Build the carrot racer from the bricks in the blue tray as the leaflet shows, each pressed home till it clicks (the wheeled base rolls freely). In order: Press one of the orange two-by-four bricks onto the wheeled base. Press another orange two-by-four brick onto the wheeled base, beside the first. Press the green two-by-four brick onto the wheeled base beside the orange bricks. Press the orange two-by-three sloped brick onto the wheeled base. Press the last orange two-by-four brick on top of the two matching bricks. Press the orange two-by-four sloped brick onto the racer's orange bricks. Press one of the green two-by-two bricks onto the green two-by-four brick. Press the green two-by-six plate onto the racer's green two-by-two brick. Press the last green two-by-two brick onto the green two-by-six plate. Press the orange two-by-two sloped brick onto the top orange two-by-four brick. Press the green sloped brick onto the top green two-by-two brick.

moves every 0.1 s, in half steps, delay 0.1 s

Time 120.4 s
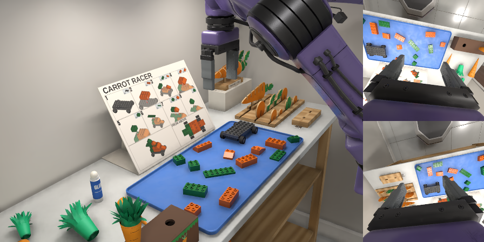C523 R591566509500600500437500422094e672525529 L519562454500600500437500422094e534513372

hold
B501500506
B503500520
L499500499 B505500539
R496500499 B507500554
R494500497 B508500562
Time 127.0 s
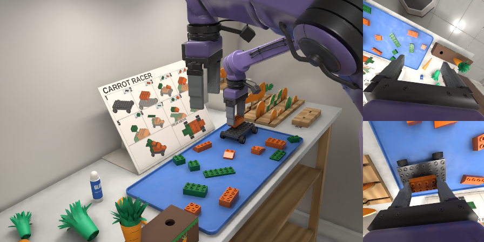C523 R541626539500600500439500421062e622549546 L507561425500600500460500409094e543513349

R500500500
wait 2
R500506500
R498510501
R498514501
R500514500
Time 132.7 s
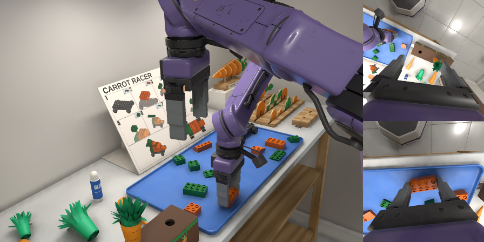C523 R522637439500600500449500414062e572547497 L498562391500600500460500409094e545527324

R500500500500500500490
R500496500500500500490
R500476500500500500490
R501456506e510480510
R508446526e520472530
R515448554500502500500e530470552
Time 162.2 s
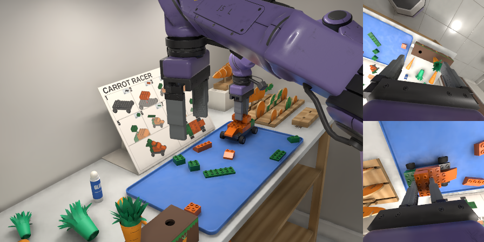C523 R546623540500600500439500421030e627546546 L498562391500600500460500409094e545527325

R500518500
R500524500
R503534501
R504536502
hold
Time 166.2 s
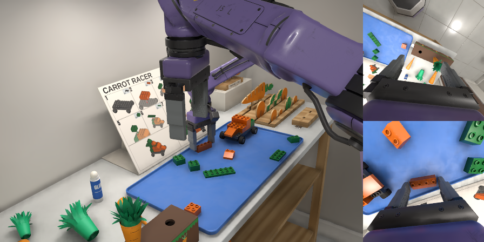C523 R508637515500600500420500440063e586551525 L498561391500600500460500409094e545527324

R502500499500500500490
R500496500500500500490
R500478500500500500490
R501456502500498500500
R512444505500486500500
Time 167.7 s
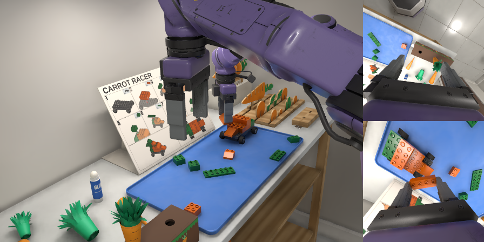C523 R534615529500600500540500408062e615548544 L498561391500600500460500409094e545527324

R551494528502402499500
R540504521500420500500
R527512515499440498500
R514514508499464498500
R506512503
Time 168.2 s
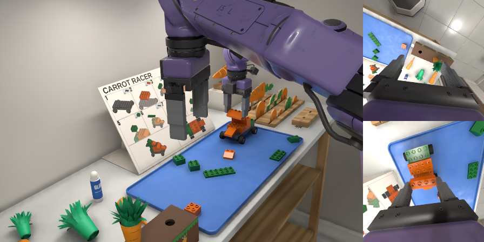C523 R541616533500600500578500438062e623552547 L498561391500600500460500409094e545527324

hold
R500504500
hold
hold
hold
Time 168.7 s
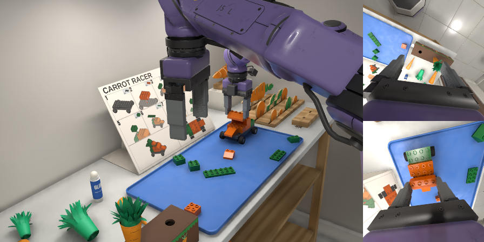C523 R541617533500600500579500439062e623552547 L498562391500600500460500409094e545527324

R499508498
R499516498500498500500
R502524499
R503526501
R504522502
R502516503
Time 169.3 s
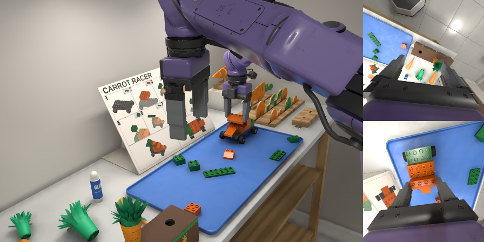C523 R541621533500600500580499439062e623553548 L498562391500600500460500409094e545527324

R501510502
R500510500
R499512498e501510502
R500516500
R500524500
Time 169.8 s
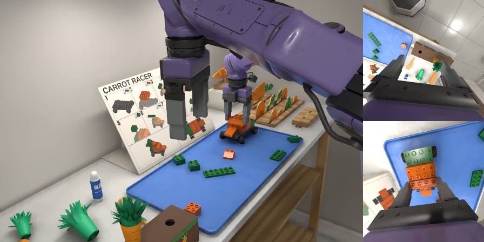C523 R541623533500600500579500439062e623555548 L498561391500600500460500409094e545527324

R501534502
R501536502
hold
hold
R502528503499500498500
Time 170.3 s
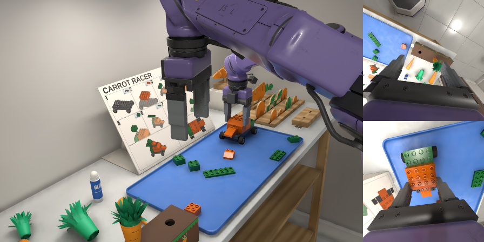C523 R541624533499600500579501439063e623555548 L498561390500600500460500409094e545527324

hold
hold
R502514503
R502504503499500498513
R502500503
hold
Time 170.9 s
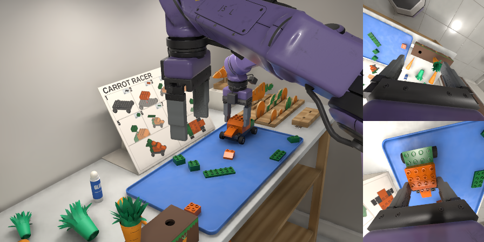C523 R541626533500600500579500439075e623555548 L498562391500600500460500409094e545527325

hold
R502490499
R500474500
R496456498500502500500
R485450481500508500500
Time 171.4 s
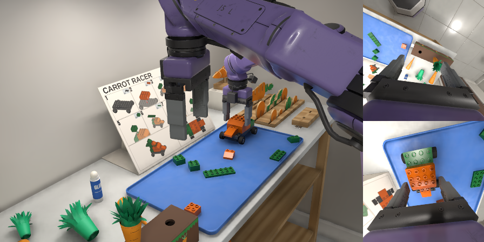C523 R541622534500600500579500439075e623554548 L498561391500600500460500409094e545527325

R469458458500514500500e464480486
R449478435500522500500e439480478
R434494418500526500470e419482468
R425506409500530500500e409480458
R424512403500532500500e405486451
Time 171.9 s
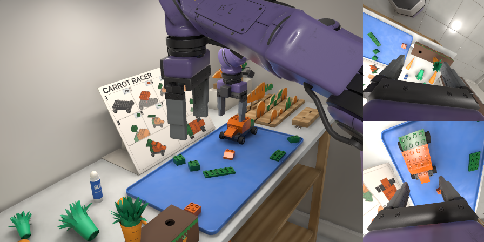C523 R532616522500600500571500429052e611549542 L498561391500600500460500409094e545527325

R423518401500532500500e405490444
R423520401501532502500e407496438
R422524404501530502500e410502432
R422528404499530503500e414506427
R426530407499532503500e417514423
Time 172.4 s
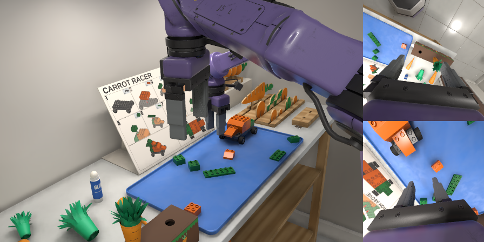C523 R516620502501600501552500415045e591548529 L498562391500600500460500409094e545527325

R429532412499532503500
R437532423499532503500
R449534435499530503500
R461532453498528501500
R475530468500524500500
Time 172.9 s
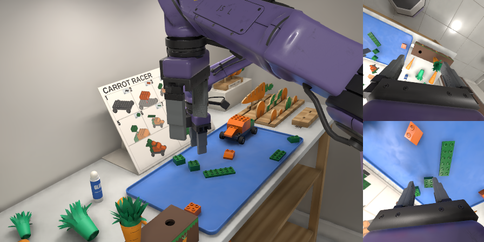C523 R502628484500600500529500404045e577552514 L498562391500600500460500409094e545527324

R487520485500516500500
hold
hold
hold
R498516501
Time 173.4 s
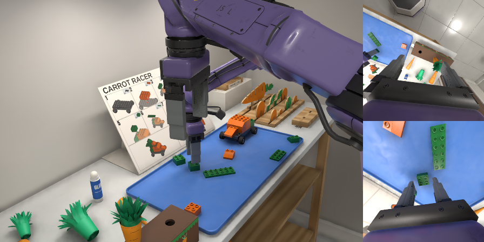C523 R500630482501600500523500403045e575553511 L498561391500600500460500409094e545527324

R498532501501500502495
R498542501e496524500
R500536500e497522502
R500522500
R500510500
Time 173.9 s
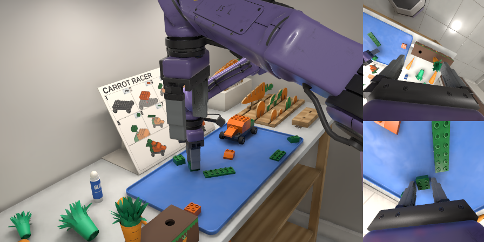C523 R500637482500600500522500403040e575557511 L498561391500600500460500409094e545527324

hold
R500502500500500500460
hold
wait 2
R500496500
R500476500
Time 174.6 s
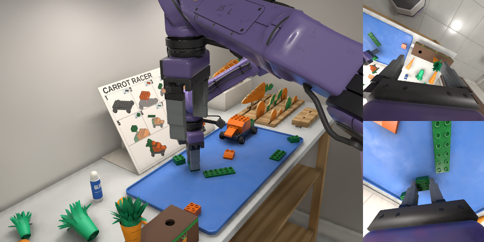C523 R500637482500600500522500403030e575557511 L498562391500600500460500409094e545527324

R504454502
R515444519500494500500
R532444539500486500500
R551452565499480498500e553470569
R567456584499476498500e568474583
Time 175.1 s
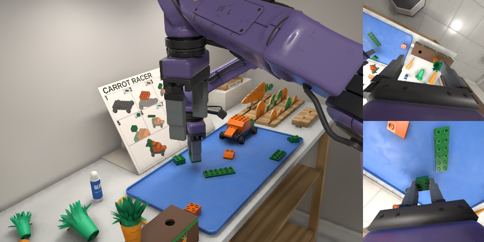C523 R503628486499600501527501404030e580550517 L498562391500600500460500409094e545527324

R577462594499474498500e581480589
R580464599499472498500e588482585
R583470600499472498500e592488579
R583474600499472498500e595496572
R582476603502472499500e598502566
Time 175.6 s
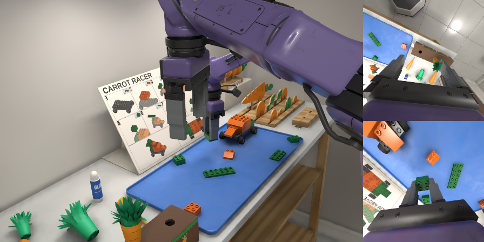C523 R519620506499600500545500411030e598547535 L498561391500600500460500409094e545527324

R582478603502472499500e598508559
R583478604502472499500e601510551
R585482603501472497500e601514543
R582486603501472497500e597522536
R580490599499472498500
